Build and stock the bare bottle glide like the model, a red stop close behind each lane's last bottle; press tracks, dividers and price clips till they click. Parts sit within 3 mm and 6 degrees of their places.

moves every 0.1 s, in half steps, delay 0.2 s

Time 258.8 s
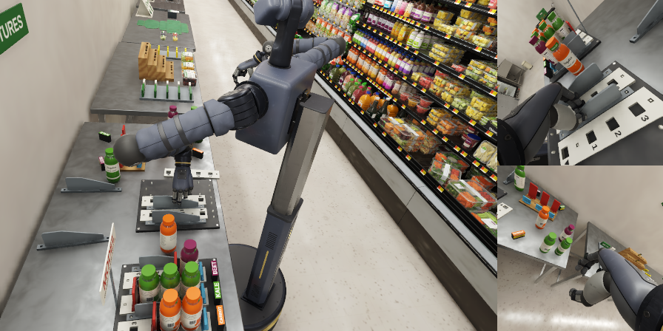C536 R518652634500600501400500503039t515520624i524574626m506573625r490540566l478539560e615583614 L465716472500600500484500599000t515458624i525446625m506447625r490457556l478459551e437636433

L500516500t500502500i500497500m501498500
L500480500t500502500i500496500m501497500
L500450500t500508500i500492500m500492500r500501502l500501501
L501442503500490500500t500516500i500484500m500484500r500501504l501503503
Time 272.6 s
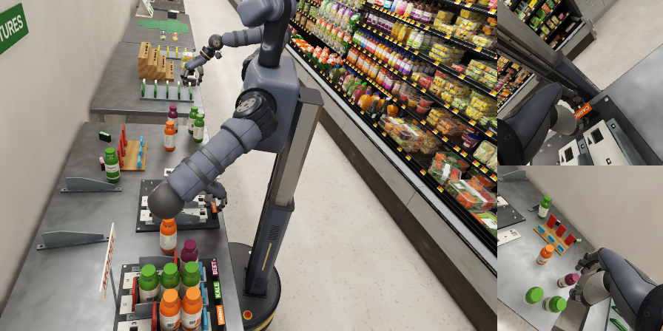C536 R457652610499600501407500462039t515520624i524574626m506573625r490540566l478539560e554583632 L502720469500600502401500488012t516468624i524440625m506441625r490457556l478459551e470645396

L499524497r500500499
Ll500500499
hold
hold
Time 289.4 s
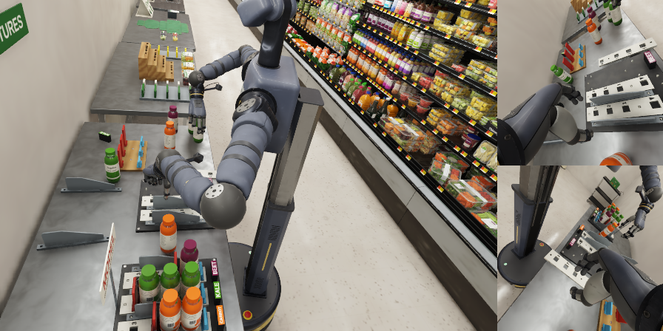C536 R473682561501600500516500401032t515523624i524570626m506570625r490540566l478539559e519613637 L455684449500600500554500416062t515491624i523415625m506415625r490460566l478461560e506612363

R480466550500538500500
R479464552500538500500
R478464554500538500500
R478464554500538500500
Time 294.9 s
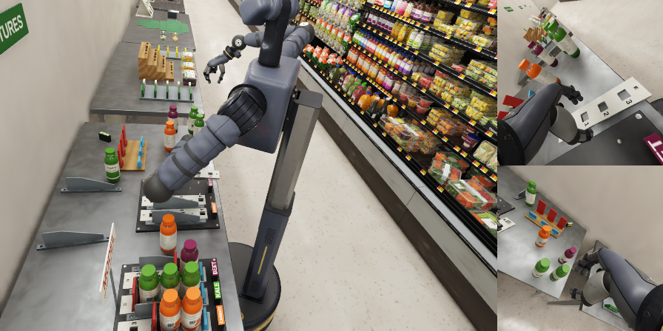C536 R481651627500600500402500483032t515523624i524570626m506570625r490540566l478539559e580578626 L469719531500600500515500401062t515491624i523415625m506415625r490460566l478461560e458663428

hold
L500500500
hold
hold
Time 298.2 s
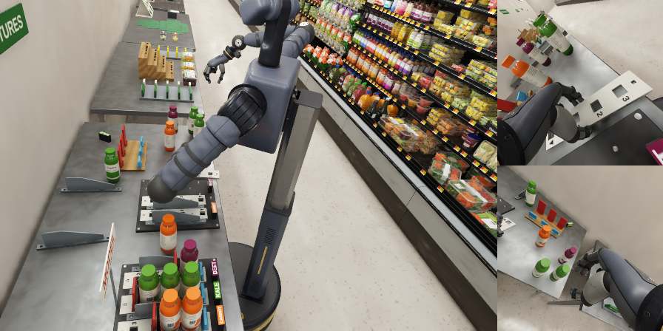C536 R481651627500600500402500483032t515523624i524570626m506570625r490540566l478539559e580578626 L469728532500600500513500401050t515485624i524421625m506421625r490460561l479461555e460665429

L500494500t502469492i499517497m500515496l500499498
L500472500500504500500t502472494i499516498m500514497r500499498l500499498
L498446499502510501500t502474495i499515498m500513497
L499432497500524500500t502475495i499514498l500499499
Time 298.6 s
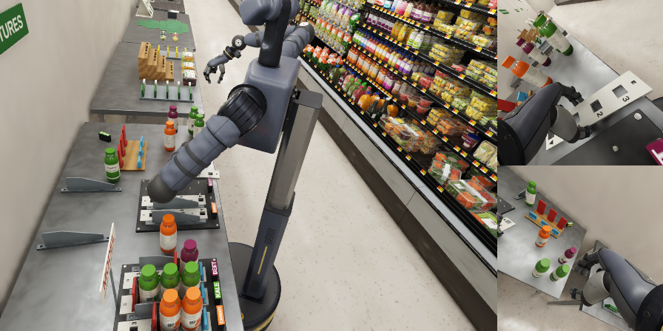C536 R481651627500600500402500483032t515523624i524570626m506570625r490540566l478539559e580578626 L470725532500600500512500401050t515486624i524421625m507421625r490460558l479460552e460664429

L500430496500534500500m499512497r499499499
L498438495500538500500l500499499
L499448493500538500500t502472494i498515498m499514497r500499499l500499499
L500456491500540500500t502469493i498517497m500515496r500499499
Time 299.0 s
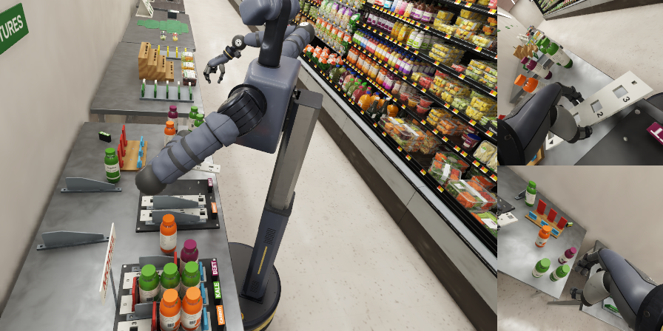C536 R481651627500600500402500483032t515523624i524570626m506570625r490540566l478539559e580578626 L469711531500600501491501400050t515486624i524421626m506420625r490459557l478459551e450654429

L499464488499540497500r500498499
L497472488499538497500
L497478488500538500500
L497484488500538500500m499515496
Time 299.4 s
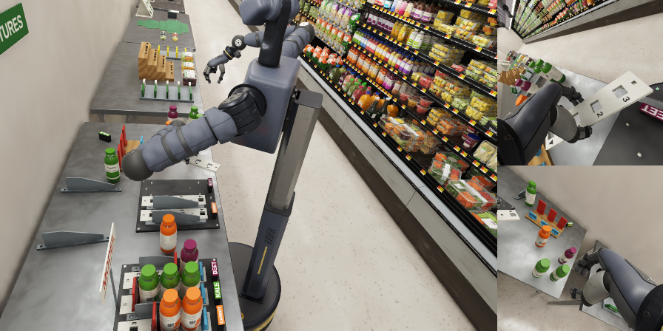C536 R481651627500600500402500483032t515523624i524570626m506570625r490540566l478539559e580578626 L469704529500600501463501407050t515486624i524421625m507421625r490457556l478458551e442643430

L497486488500538500500e482468512
L495490487500540500500
L494492484500540500500
L494494484498538499500
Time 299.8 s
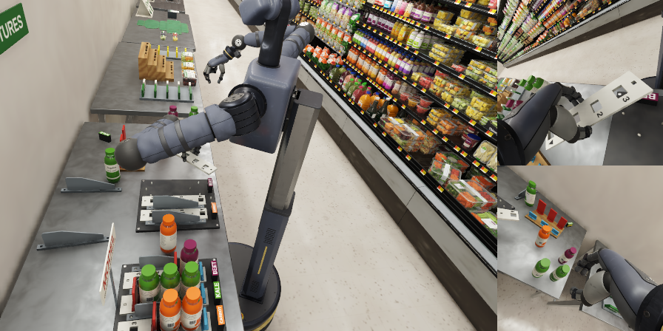C536 R481651627500600500402500483032t515523624i524570626m506570625r490540566l478539559e580578626 L468701526500600501438500422050t515486624i523421625m506421625r490457556l478458551e438636432

L491494485500538500500
L491498485500538500500
L491500485500540500500
L490500487500540500500
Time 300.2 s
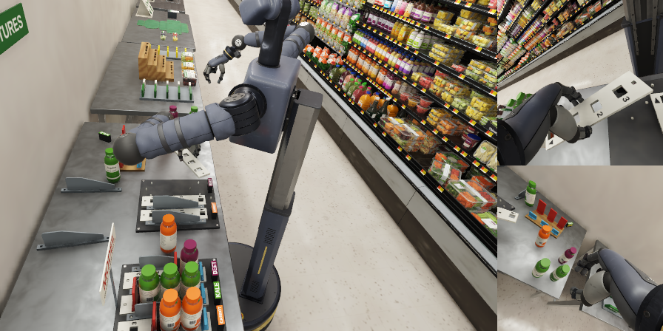C536 R481651627500600500402500483032t515523624i524570626m506570625r490540566l478539559e580578626 L466700523500600501418500442050t515486624i523421625m506421625r490457556l478458551e437635435

L489500486500538500500
L489502486498538499500
L489502484498538499500
L489502484500538500500e493490525
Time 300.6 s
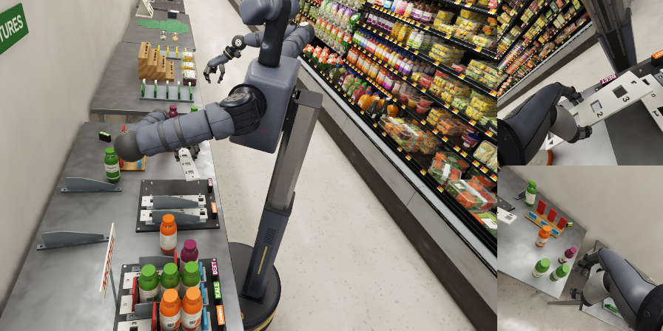C536 R481651627500600500402500483032t515523624i524570626m506570625r490540566l478539559e580578626 L464700520501600500405501468050t515486624i523421625m506421625r490457556l478458551e436635439

L489504484500538500500
L489504486499538502500
L491502485499540502500
L489500484500540500500
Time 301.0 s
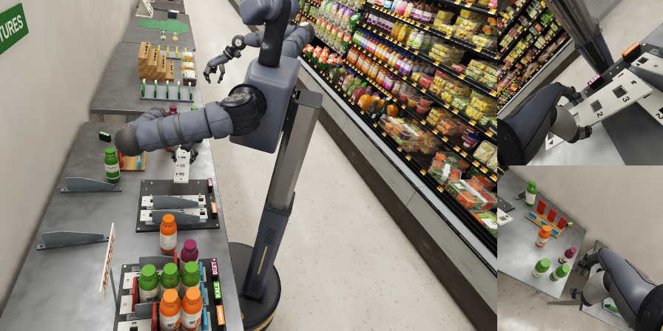C536 R481651627500600500402500483032t515523624i524570626m506570625r490540566l478539559e580578626 L462701516501600500400501496050t515486624i523421625m506421625r490457556l478458551e435633444

L490500483500538500500
L490498483500538500500
L491496481500538500500
L491494481500538500500e494484517
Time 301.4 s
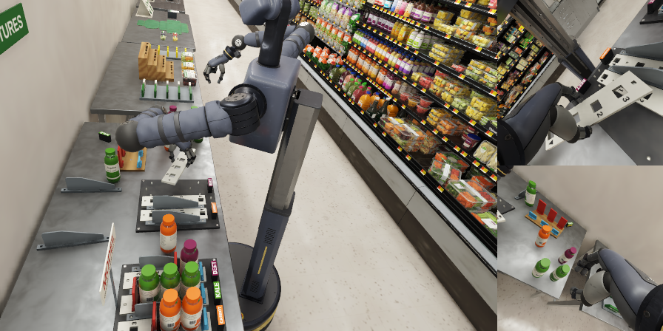C536 R481651627500600500402500483032t515523624i524570626m506570625r490540566l478539559e580578626 L460701513501600501403500525050t515486624i523421625m506421625r490457556l478458551e434632448

L492492479499538502500e493482515
L495486476499538502500e493480510
L499482473498538499500
L500476471498538499500
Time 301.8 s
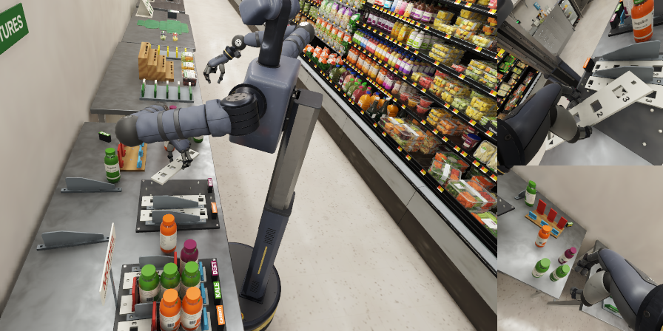C536 R481651627500600500402500483032t515523624i524570626m506570625r490540566l478539559e580578626 L458699508500600500414500551050t515486624i523421625m506421625r490457556l478458551e433629450

L501482470500538500500
L501500474500538500500
L502520481500538500500
L503538488500538500500
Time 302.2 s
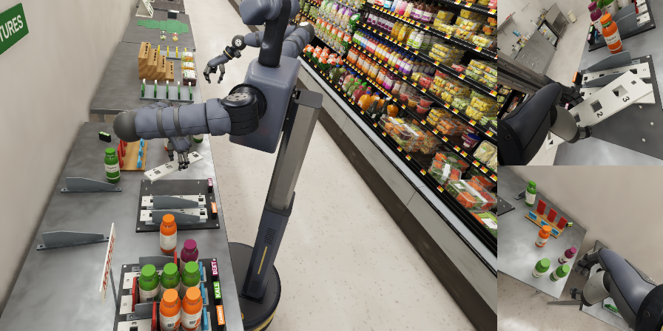C536 R481651627500600500402500483032t515523624i524570626m506570625r490540566l478539559e579578626 L458696502501600500432500573050t515486624i523421625m506421625r490457556l478458551e432626450

L502550490499538502500
L501558494499538502500e507516529
L500562496500538500500
L500564496500536500500
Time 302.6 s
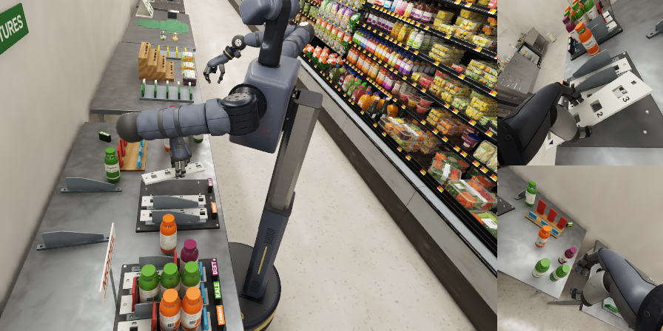C536 R481651627500600500402500483032t515523624i524570626m506570625r490540566l478539559e580578626 L458706500500600500456500590050t515486624i523421625m506421625r490457556l478458551e433629455

L501558498500532500500
L501544498500522500500
L500528500500514500500
L502514501
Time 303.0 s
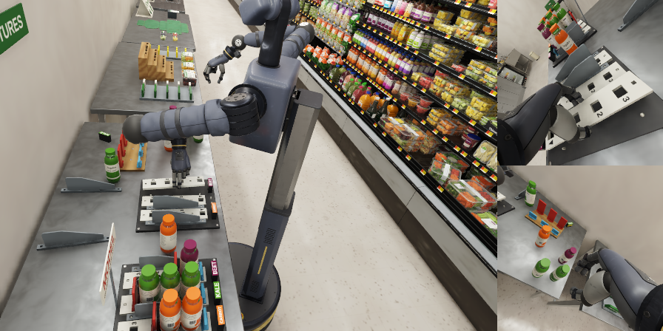C536 R481651627500600500402500483032t515523624i524570626m506570625r490540566l478539559e580578626 L458718500500600500477500597050t515486624i523421625m506421625r490457556l478458551e436634460

L502504501
hold
hold
L499500497501500503500
L501502498500500504500
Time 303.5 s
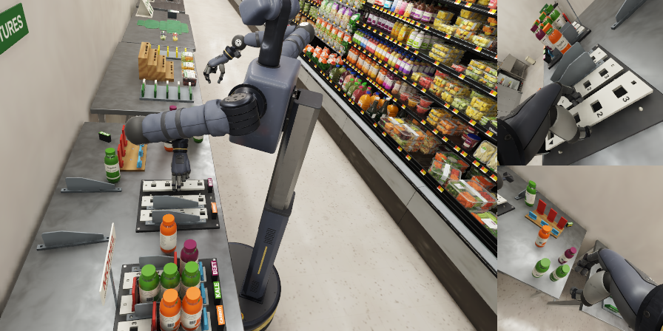C536 R481651627500600500402500483032t515523624i524570626m506570625r490540566l478539559e580578626 L459720500501600500480500598050t515486624i523421625m506421625r490457556l478458551e436635461

L501506498500500504500
L502508501
L500512500
L500514500
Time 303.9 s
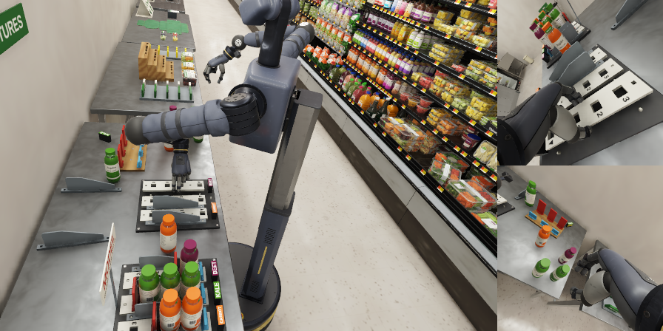C536 R481651627500600500402500483032t515523624i524570626m506570625r490540566l478539559e580578626 L459721500498600500480500598050t515486624i523421625m506421625r490457556l478458551e437636461

L501512498
L501510498
L500506500
hold
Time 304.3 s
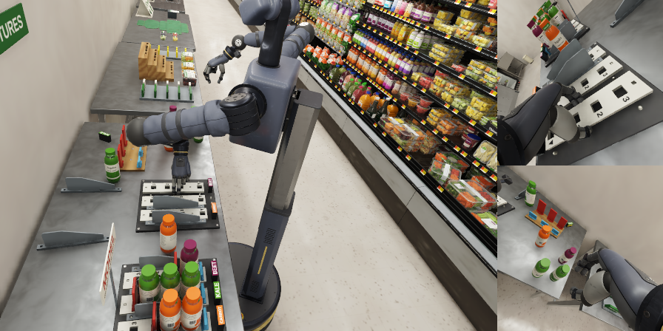C536 R481651627500600500402500483032t515523624i524570626m506570625r490540566l478539559e580578626 L459724500498600500480500598050t515486624i523421625m506421625r490457556l478458551e437637461

hold
L500504500t501484498i499508499m500508499
Lt500499500i500500501m500501500
Lt500501500i500498500m500499500
Lt500502500i500497500m500497500
Lt500503500i500497500m500496500
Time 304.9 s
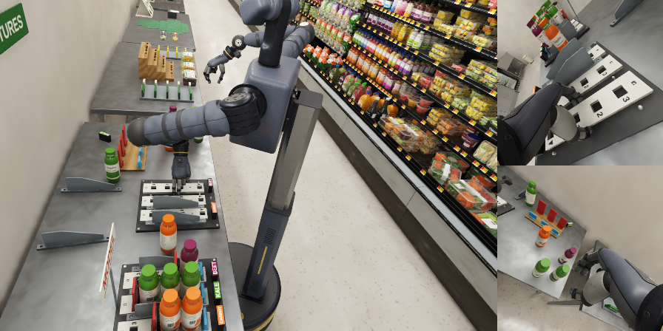C536 R481651627500600500402500483032t515523624i524570626m506570625r490540566l478539559e580578626 L459724500498600500480500598054t515488624i523419626m506419625r490457556l478458551e437638462

L500500500t500506500i500494500m500494500r500501502l500501501
L498490499499500497500t500504500i500494500m500493501r500503503l501502505
L496478498500500496500t500502500m500494501r500501505l500501504
L490478498i500501500m500500501r500501503l501502504
L487488499t500499500m500503500r500500502l500501504
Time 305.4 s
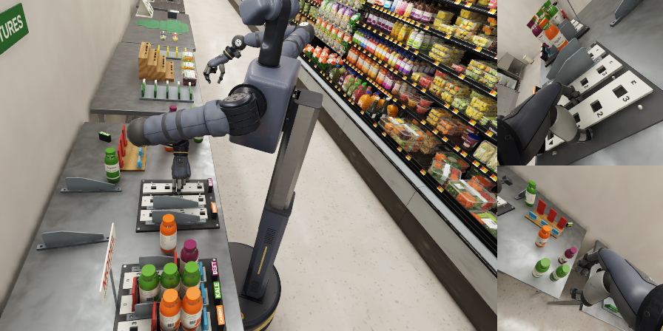C536 R481651627500600500402500483032t515523624i524570626m506570625r490540566l478539559e580578626 L458723500499600499480500598065t515493624i523413626m506413625r490459558l478460553e437637461

L491496500r500499504l501501504
Lr500500504
Lr500500502
Lr500500502l500500501
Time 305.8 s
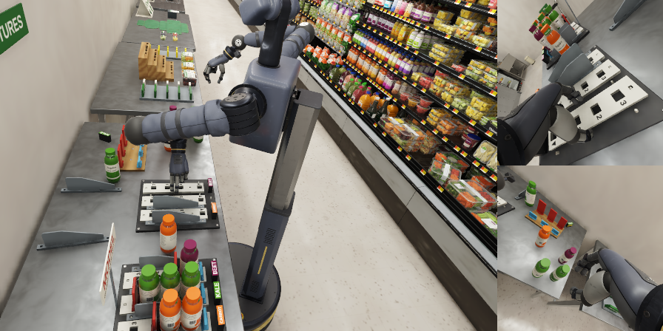C536 R481651627500600500402500483032t515523624i524570626m506570625r490540566l478539559e580578626 L456721500500600500480500598063t515492624i523414626m506414626r490459563l479461558e436635460

Lt500496500i500503500m500504500r500501502
Lt500488500i500510500m500512500
Li500511500m500512500
L500502500t500489500i500511500m500513500
Lt500492500m500506500
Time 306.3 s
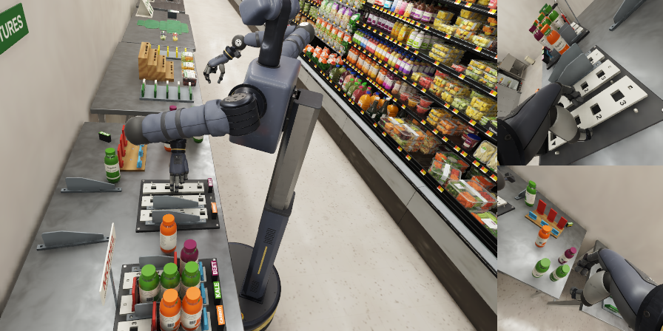C536 R481651627500600500402500483032t515523624i524570626m506570625r490540566l478539559e580578626 L457721500500600500480500598049t515485625i523421626m506422626r490460566l479461560e436635460

L501502498t500497500i500506500m500504500
Lt500497500
Lt500495499i500505499m500504499r500500499l500500499
L500502500501500498500t500498500i500501500m500500499r499500500l501500500
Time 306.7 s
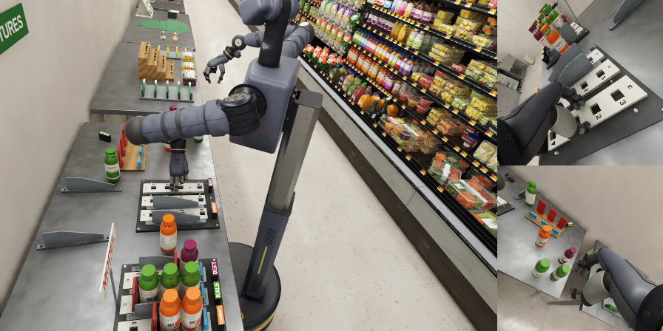C536 R481651627500600500402500483032t515523624i524570626m506570625r490540566l478539559e580578626 L457721500500600500480500598031t515477625i523430626m506431626r490460566l479461560e436636460

L500510500r499500500
L500516500
L501522498
L501528498r501500500
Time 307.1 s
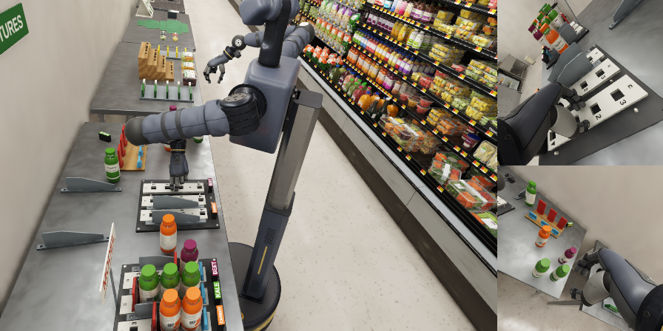C536 R481651627500600500402500483032t515523624i524570626m506570625r490540566l478539559e580578626 L457722500501600500480500598027t515474624i523433626m506432625r490460566l479461560e436636460

L499530497t500501500
Lt500502500i501499500
hold
Lt500502501
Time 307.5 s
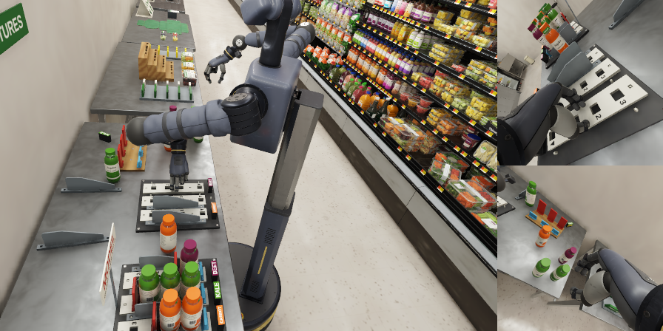C536 R482651627500600500402499483032t515523624i524570626m506570625r490540566l478539559e579578626 L457722500500600500480500598027t515474624i524432625m506431625r490460566l479461560e437636460

hold
L499526497t500502501i500498501m500499501
L499522497t500504501i500496501m500497501
L499508497499496497500t500506501i500495501m500495501
L499492497499488497500i500494501
L496472498500476500500t500507501i500493501m500495501e492484488
L495458502500466500500t500503500i500497500m500499500
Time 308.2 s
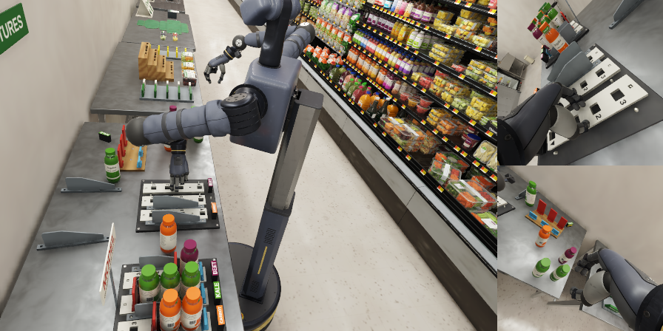C536 R481651627500600500402500483032t515523624i524570626m506570625r490540566l478539559e580578626 L457722499500600500478500598031t515476624i524430625m506429625r490460566l479461560e436636459

L492454503500464500500t500501500i500500499
L489454504500464500500t500499500i500501500
L482454505500462500500i500501500
L480454506501462498500
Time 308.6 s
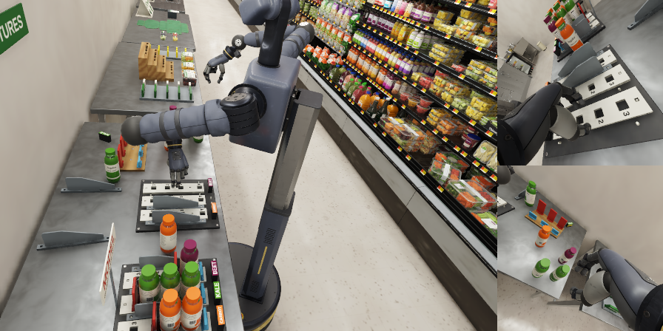C536 R481651627500600500402500483032t515523624i524570626m506570625r490540566l478539559e580578626 L455714500500600500456500590039t515480625i524426625m506426625r490460566l479461560e434632455

L474454508501462498500
L469454510500464500500
L466456511500464500500
L464460512500462500500e493478486
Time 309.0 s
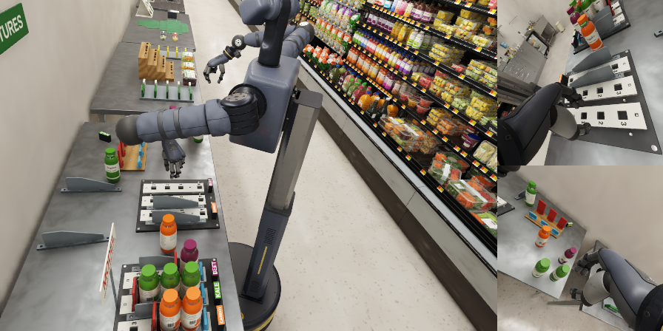C536 R481651627500600500402500483032t515523624i524570626m506570625r490540566l478539559e580578626 L451703502500600501432500573038t515480625i524427625m506426625r490460566l479461560e433628450

L460466511500462500500
L460472511500464500500
L462480507500464500500
L462482507500464500500
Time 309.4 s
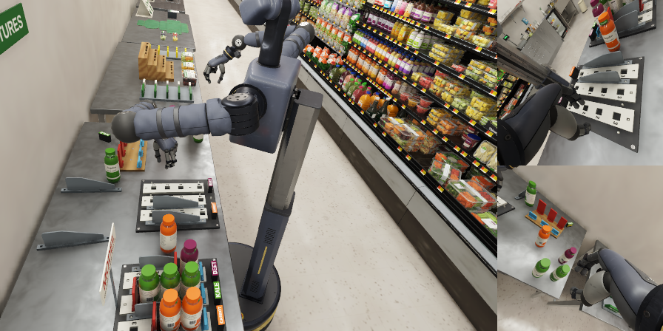C536 R481651627500600500402500483032t515523624i524570626m506570625r490540566l478539559e580578626 L443695504500600501415500552038t515479625i524427625m506426625r490460566l479461560e432624446

L463486505500462500500
L463490505500462500500
L461494504500464500500e499492487
L463494505500464500500
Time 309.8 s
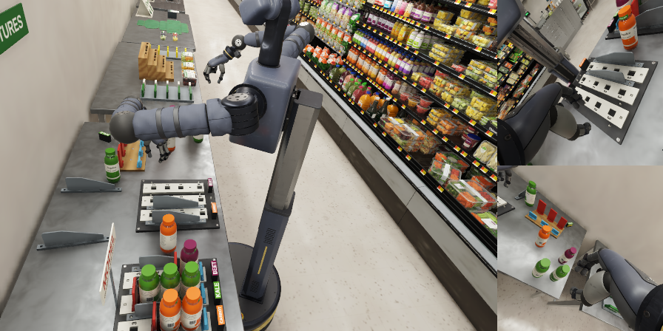C536 R481651627500600500402500483032t515523624i524570626m506570625r490540566l478539559e580578626 L434692506500600500404500527038t515479625i524427625m506426625r490460566l479461560e432624444

L463496503500464500500
L464498502500464500500
L469500501501470503500
L476500500501476503500
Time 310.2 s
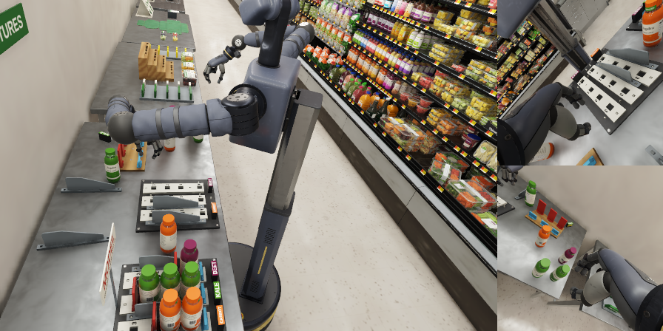C536 R481651627500600500402500483032t515523624i524570626m506570625r490540566l478539559e580578626 L426691507501600500400501500038t515479625i524427625m506426625r490460566l479461560e432623441

L487500501500486500500
hold
hold
hold
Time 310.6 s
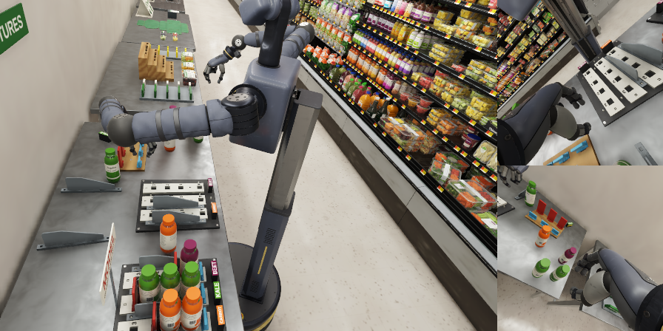C536 R481651627500600500402500483032t515523624i524570626m506570625r490540566l478539559e580578626 L422690507500600500401500485038t515479625i524427625m506426625r490460566l479461560e432624440

B502500505
B509500519
R496500498 B519501538
L493504497 B526501553
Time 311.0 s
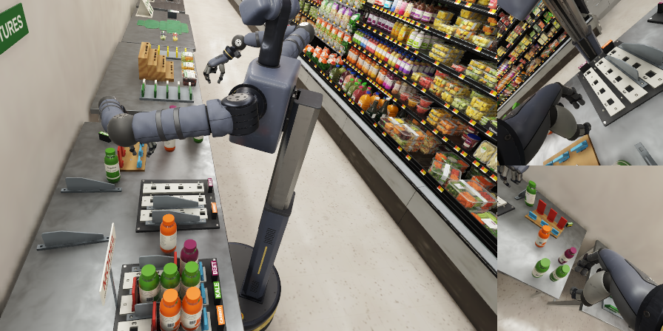C536 R480651627500600500402500482032t515523624i524570626m506570625r490540566l478539559e576578627 L422690506500600500401500484038t515479625i524427625m506426625r490460566l479461560e432624438

B528501557
B526501551
B519501539
B509500520
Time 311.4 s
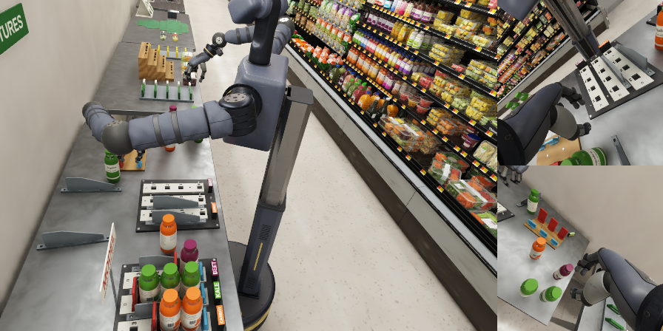C536 R449652618500600500406500467032t515523624i524570626m506570625r490540566l478539559e544578633 L410691490500600500405500470038t515479625i524427625m506426625r490460566l479461560e432624424

hold
R514498504 L510494507
hold
L496502500
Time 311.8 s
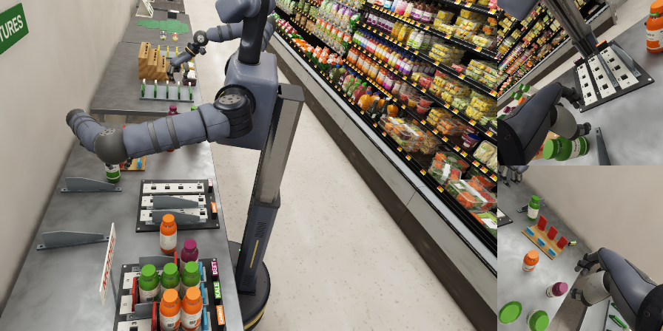C536 R441651613500600500407500462032t515523624i524570626m506570625r490540566l478540559e537578633 L408690483500600501406500465038t515479625i524427625m506426625r490460566l479461560e432624420

hold
hold
hold
R505498502
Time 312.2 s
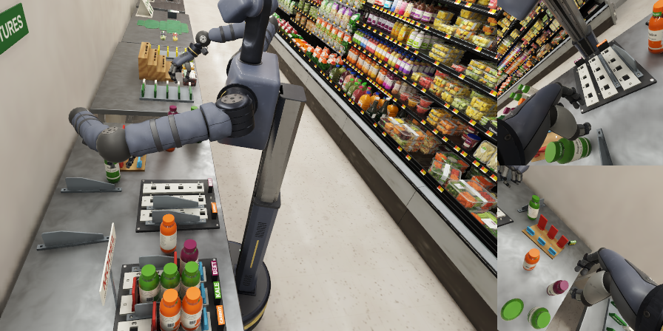C536 R441651613500600500407500462032t515523624i524570626m506570625r490540566l478540559e537578633 L408691484500600500406500465038t515479625i524427625m506426625r490460566l479461560e432624421

hold
hold
R496500498 L491500500500492500500
L487500501500482500500
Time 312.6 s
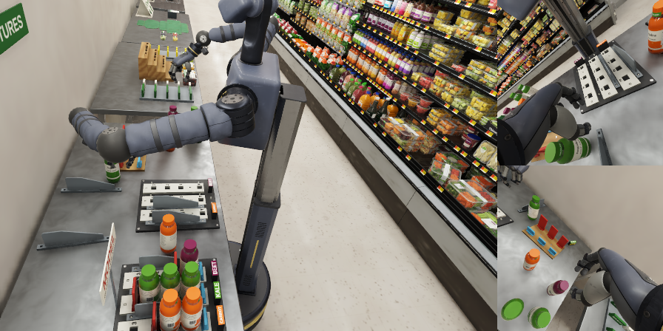C536 R441651614500600500407500462032t515523624i524570626m506570625r490540566l478539559e538578633 L409690484500600500406500465038t515479625i524427625m506426625r490460566l479461560e432624421

R501500498 L479498502500472500500
L474498504500466500500
L472498505500462500500
L470500504500460500500
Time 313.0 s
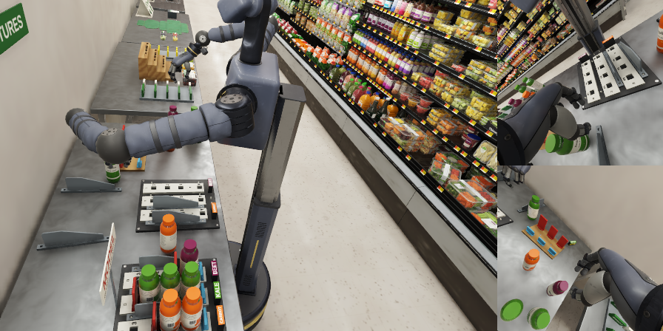C536 R441651613500600500407500462032t515523624i524570626m506570625r490540566l478539559e537578633 L405690484500600500413500451038t515479625i524427625m506426625r490460566l479461560e433624419

L468502503500460500500
L467502505502462501500e502496490
L465502504502462501500
L464504502499462502500
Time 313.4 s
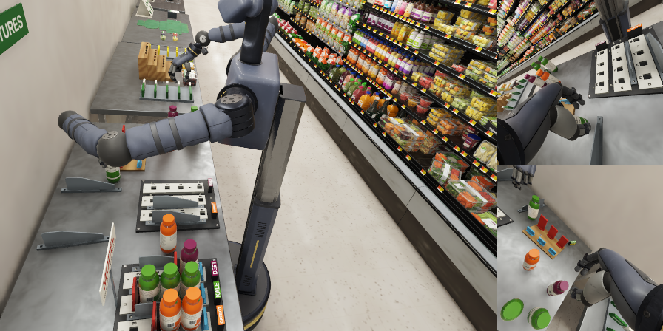C536 R441651613500600500407500462032t515523624i524570626m506570625r490540566l478540559e537578633 L398690485500600500430500428038t515479625i524427625m506426625r490460566l479461560e433625417

L464508502500462500500
L462508503500460500500
L456512500500460500500
L452518498499462502500
